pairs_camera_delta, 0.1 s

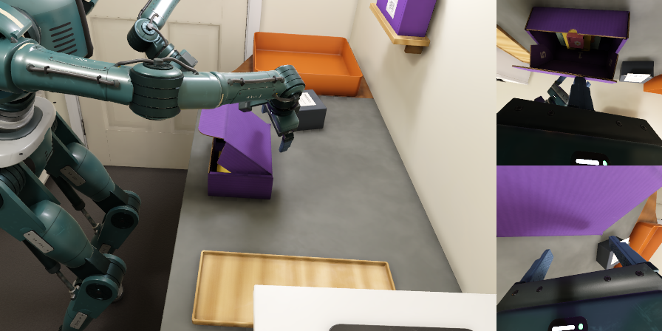R 66 -94 1119, -7 37 93, -36 -87 32, 106. L -103 -170 1107, 70 66 27, 25 -58 77, 0. Base. Camera 738, 7 -79 -61

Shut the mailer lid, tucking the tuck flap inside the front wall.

R: position x=-3 y=-7 z=+29 rotation rx=+0.0 ry=+0.3 rz=+0.1 | L: position x=-13 y=-11 z=-6 rotation rx=-0.7 ry=+1.3 rz=-1.7 | base forward=+0 left=+0 turn_left=+0.0
